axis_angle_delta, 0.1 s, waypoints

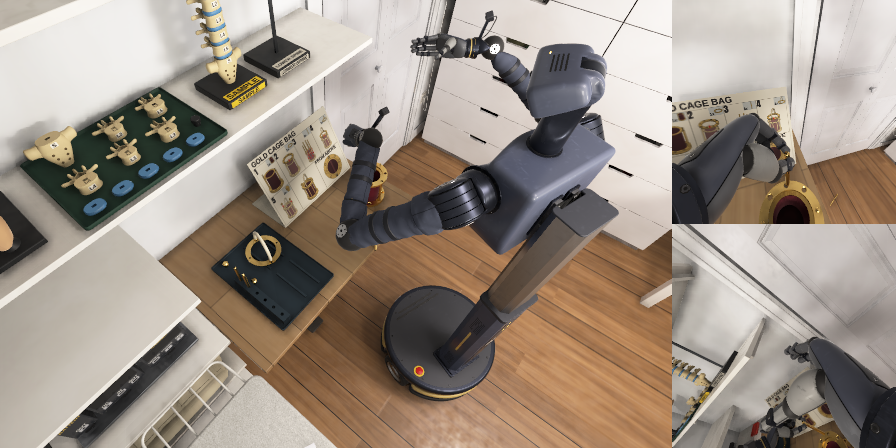R 601 -124 1372, 1 100 -4, 100 -1 -9, 96, tips 15 -12 123, 21 106 124, 4 106 125, -13 107 122, -28 104 102. L 601 112 1100, 24 -53 -81, -93 -37 -4, 0, tips 16 -37 124, 16 -58 126, 6 -44 68, -10 -41 60, -22 -40 54. Base. Camera -243 752 2058, 48 -30 -82, -53 -85 0

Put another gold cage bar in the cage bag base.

right position: 0.0 0.1 0.0; thumb: 0.0 0.0 0.0
left position: -0.1 0.1 -1.0; rotation: -0.77 -0.53 0.35 0.2; thumb: 0.0 -0.6 -0.1; index: 0.1 0.5 -0.1; middle: 0.0 0.0 0.1; ring: 0.0 0.0 0.0; little: 0.0 0.0 0.1
base: 0.0 0.0 0.0
